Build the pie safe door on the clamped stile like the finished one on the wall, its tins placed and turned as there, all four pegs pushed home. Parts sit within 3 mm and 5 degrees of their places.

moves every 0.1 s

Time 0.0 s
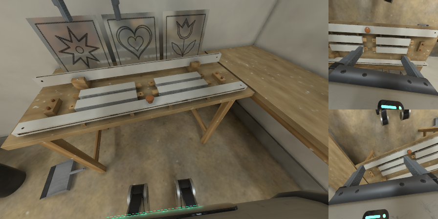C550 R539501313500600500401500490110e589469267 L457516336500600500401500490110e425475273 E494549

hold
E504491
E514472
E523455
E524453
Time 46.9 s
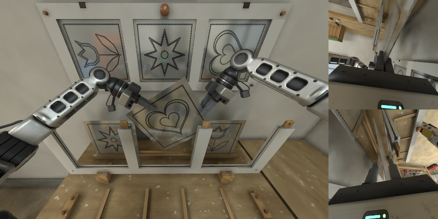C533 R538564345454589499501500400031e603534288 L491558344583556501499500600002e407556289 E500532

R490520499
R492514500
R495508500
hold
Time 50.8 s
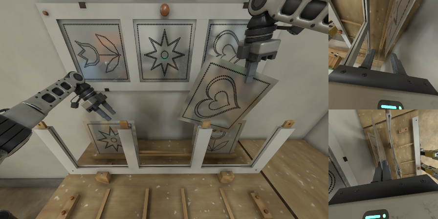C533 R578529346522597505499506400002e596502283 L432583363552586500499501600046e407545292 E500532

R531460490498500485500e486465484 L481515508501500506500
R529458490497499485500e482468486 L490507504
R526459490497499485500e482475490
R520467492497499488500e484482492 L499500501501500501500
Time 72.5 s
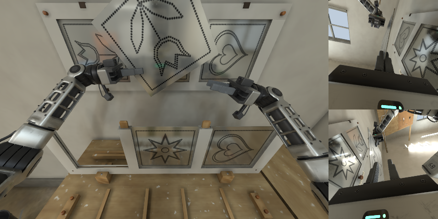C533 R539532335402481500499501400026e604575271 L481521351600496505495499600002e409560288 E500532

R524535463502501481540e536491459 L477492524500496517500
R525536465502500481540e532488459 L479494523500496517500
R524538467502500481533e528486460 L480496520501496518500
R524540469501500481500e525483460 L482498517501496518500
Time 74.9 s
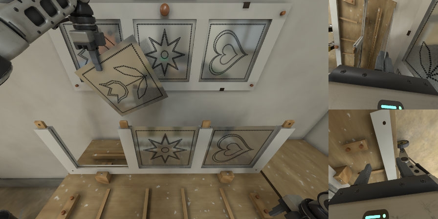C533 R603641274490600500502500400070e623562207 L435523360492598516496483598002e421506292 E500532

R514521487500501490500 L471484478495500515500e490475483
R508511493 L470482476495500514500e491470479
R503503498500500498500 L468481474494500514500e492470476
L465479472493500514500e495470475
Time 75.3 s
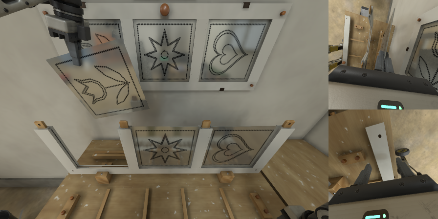C533 R607647270500600500501500400070e622563206 L423516350469595509499491600002e417495284 E500532

L465477471493499514500e498471475
L471480475495499512500e499478478
L480485482496499508500e500485484
L489493491498499504500e501492492
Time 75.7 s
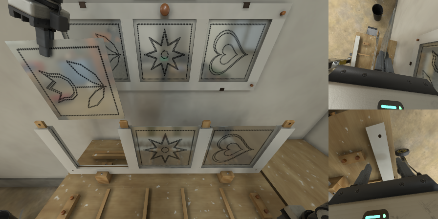C533 R607646270500600500501500400070e622562206 L410508340453588500499499600002e416485275 E500532

Le501497498
hold
L501499500
hold
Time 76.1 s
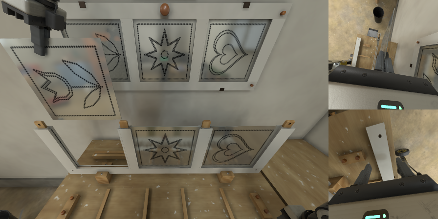C533 R607646270500600500501500400070e622562206 L409508339452588500499500600002e417485274 E500532

L501499500499500501500
L501500495
L500500488
L499502483
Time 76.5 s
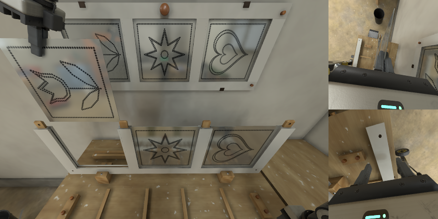C533 R607646270500600500501500400070e622562206 L409508337451587499499501600002e415484273 E500532

L499507483e485496485
L500511489
L501513495
L501516499
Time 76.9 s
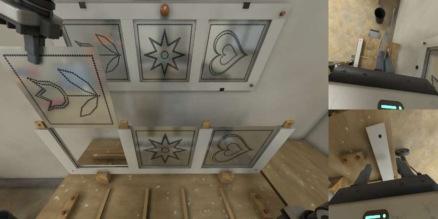C533 R607646270500600500501500400070e622563206 L409513332451587499499500600002e410484268 E500532

L500520500
L500529500
L500542500e486512500
L500551500e486514501
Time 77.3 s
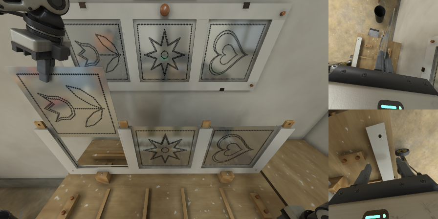C533 R607646270500600500501500400070e622562206 L409528332451587499499500600002e405488268 E500532

L500555499e486516503
L501555499e488517506
L500555500
L500556500e488525510
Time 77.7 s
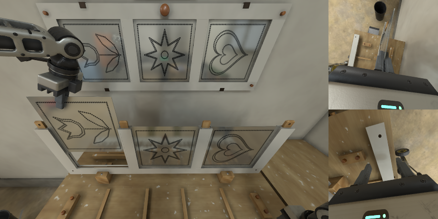C533 R607646270500600500501500400070e622563206 L409552332451587499499500600002e399495271 E500532

L500556500e488529511
L501553500e489531511
L501548500e492528510
L501539499e493526508
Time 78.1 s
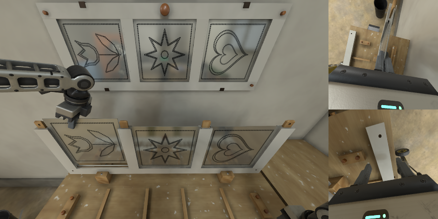C533 R607646270500600500501500400070e622562206 L409574332451587499499500600002e395508275 E500532

L501527499e495519505
L500517500
L500512500
L500508500
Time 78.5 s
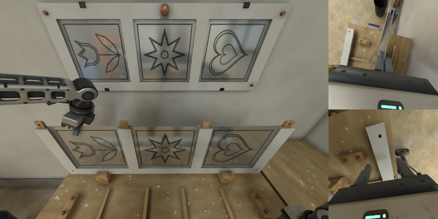C533 R607646270500600500501500400070e622562206 L409582332451587499499500600002e394514277 E500532

hold
L500502500
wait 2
L500501500500501500524
hold
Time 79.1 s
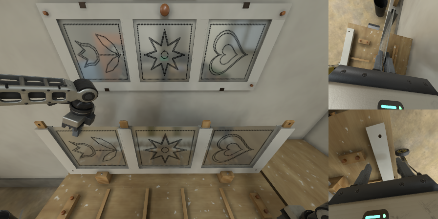C533 R607646270500600500501500400070e622562206 L409582332451587499499500600022e394514278 E500532

L500500500500500500500
L500499499
hold
hold
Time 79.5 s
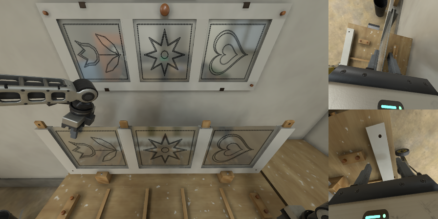C533 R607646270500600500501500400070e622562206 L409582332451587499499500600026e394514277 E500532

hold
hold
L505491500
L511480500
L519467501
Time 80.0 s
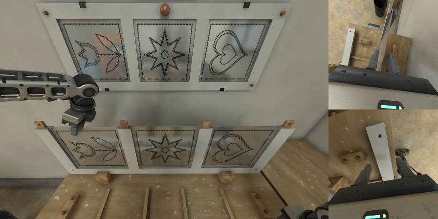C533 R607646270500600500501500400070e623562206 L412577332451587499499501600026e395512278 E500532

L523461497499500499500
L521473479495500495500e500487493
L516493461491500490540e487496484
L507515452490499486540e476509478
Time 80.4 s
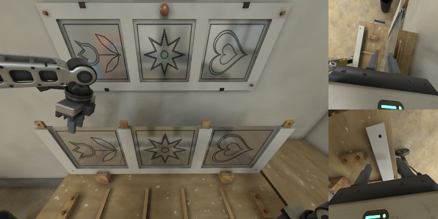C533 R607646271500600500501500400070e622562206 L420568321460591492500508600040e394508275 E500532

L502530452489499485540
L498541457490500486515
L496546464491500487500
L494549470492499487500
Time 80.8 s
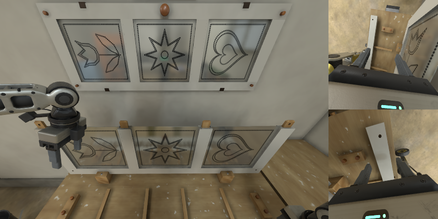C533 R607646270500600500501500400070e622562206 L420586304479596479502522598070e383518265 E500532

L492551475494499488500
L491552478496500490500
L490552480497499491500e488529482
L489552481498499492500e489527481
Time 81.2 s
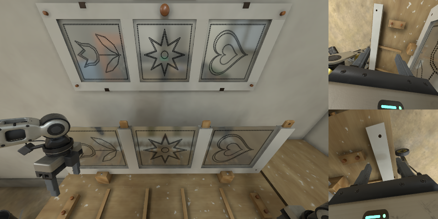C533 R607646270500600500501500400070e622562206 L416608295494596473505527596070e377530257 E500532

L487551481500499492500
L485550479502499494500
L483548477505498496500
L481544474507498497500
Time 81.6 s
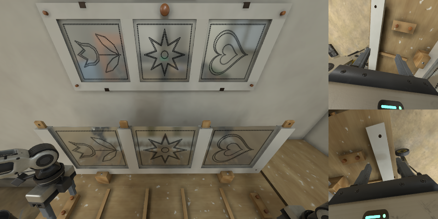C533 R607646270500600500501500400070e622562206 L409629286502597477505523597070e374537249 E500532

L479540471509498499500
L477536468512497501500
L477532468513497502500
L481523473512497502500
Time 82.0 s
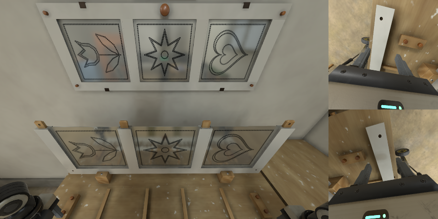C533 R607646271500600500501500400070e623562206 L400644272501600494501506600070e371540233 E500532

L486514480509498502500
L493507490
L498502497
hold
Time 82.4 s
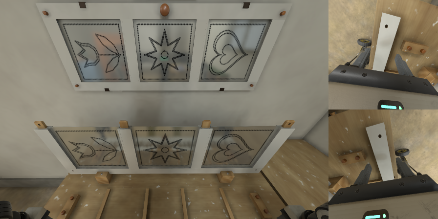C533 R607646270500600500501500400070e622562206 L397646268500600500500500600070e371539226 E500532

L500500500500499500500
hold
L500500500500500500500
R500501500 L500501500
R499508500 L500507500
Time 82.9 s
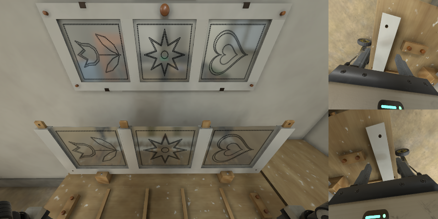C533 R607646270500600500501500400070e622562206 L397647268500600500499500600070e371539226 E500532

R499515500 L500514501
R500519501 L501519501
R500519501 L500520500
R500518500 L500517500
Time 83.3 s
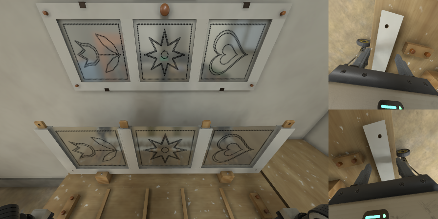C533 R607654271500600500501500400070e622566208 L397654269500600500499500600070e371541234 E500532

R499515500 L500514500e503507510
R500508500 L501508500
hold
hold
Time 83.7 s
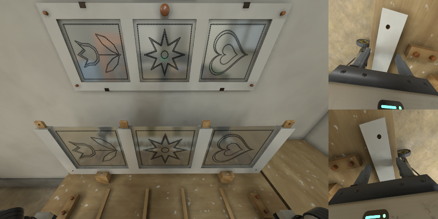C533 R607658271500600500501500400070e621568209 L397658269500600500499500600070e372543237 E500532

R500500500 L500500500
R500500500500500500460 L500500500500500500460
R500500500500500500460 L500500500500500500460
R500500500500500500460 L500500500500500500460
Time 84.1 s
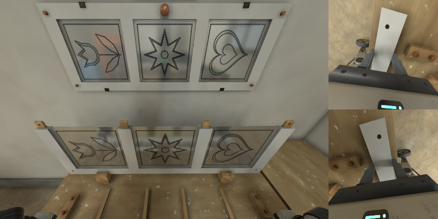C533 R607658271500600500501500400049e621568209 L397658269500600500499500600049e372543237 E500532

R500500500500500500490 L500500500500500500490
R500500500500500500490 L500500500500500500490
R500500500500500500490 L500500500500500500490
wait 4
R500490501 L500490501
R500479503501500500500 L500479503502500500500
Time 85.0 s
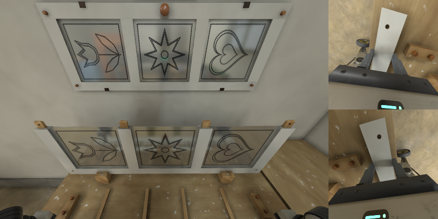C533 R607656270500600500501500400050e621567208 L397656269500600500499500600050e372542236 E500532

R500467511506500500500 L500468511506500500500
R500463520510500500500 L499462520510500500500
R500467529513500500500 L499467528514500500500
R500476533515500500500 L500476533516500500500
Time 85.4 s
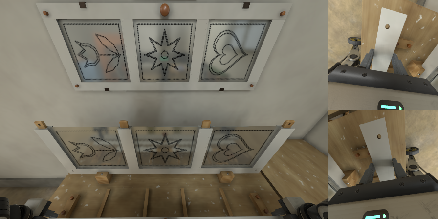C533 R607641280500599516501516401050e623562206 L397641278500599516499484599050e371537225 E500532

R500481534517500500500 L500481535517500500500
R500482535517500500500 L500481535517500500500
R500481534517500500500 L500481533517500500500
R500481532517500500500 L500481533517500500500
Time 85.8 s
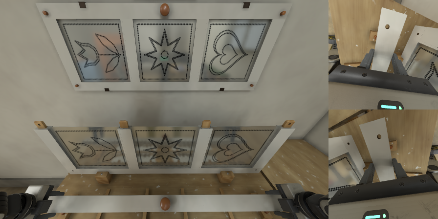C533 R607635293499593537501537407050e621565204 L397635291499593537499463593050e371537222 E500532

R500481529517500500500 L500481530517500500500
R500480527517500500500 L499481527517500500500
R500479524518500500500e489513491 L499479524518500500500
R500478520517500500500e487514490 L500478520518500500500
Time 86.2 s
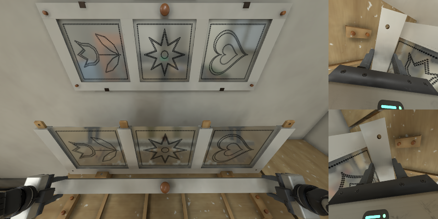C533 R607625306499579561501561421050e617570202 L397625304499579561499439579050e371537220 E500532

R500478516517500500500e487512489 L500477517517500500500
R500478514517500500500e488509489 L500477514517500500500e502502489
R500477512517500500500 L500477512517500500500e502501488
R500476510517500500500 L500476510517500500500e503503488
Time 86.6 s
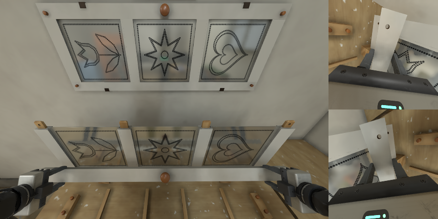C533 R607616312499562579501579438050e612574197 L397616310499562579500421562050e372538216 E500532

R500476509517500500500 L500476510517501500500e503505487
R500476509518500500500 L500476510517500500500e503507488
R500477510518500500500 L500476510517500500500e502506493
R500477510518500500500 L499477510517500500500e501504498
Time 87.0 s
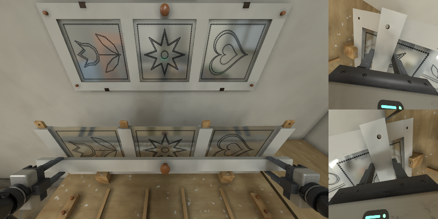C533 R607606316499540592500592460050e608577194 L397606314499540592500408540050e373540211 E500532

R500477510517500500500 L500478509517500500500e500503503
R500476509517500500500 L500475510517500500500e498498508
R500470509517500500500 L500469509517500500500e498495507
R500463509516500500500 L500463509516500500500e499495503
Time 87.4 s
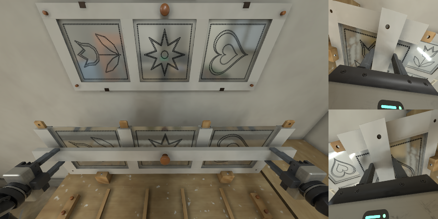C533 R607595320499517599500599483050e605580193 L397594318499516599500401516050e373540213 E500532

R500456508513500500500 L500457508513500500500e500492496
R500453506510500500500 L500453506509500500500e502489490
R500451505507500500500 L500451504506500500500
R500451504504500500500 L500451503504500500500
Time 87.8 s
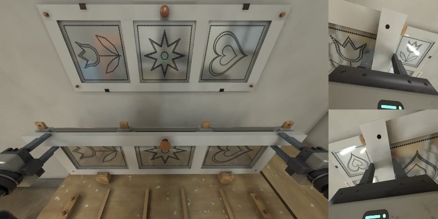C533 R607576323499505600500600495050e606581196 L397576320499505600500400505050e374537209 E500532

R500451503504500500500e508503510 L500451503503500500500
R500452503 L500452503503500500500
R500461502503500500500e508499508 L500461502503500500500e504493491
R500471501503500500500e506498509 L501471502
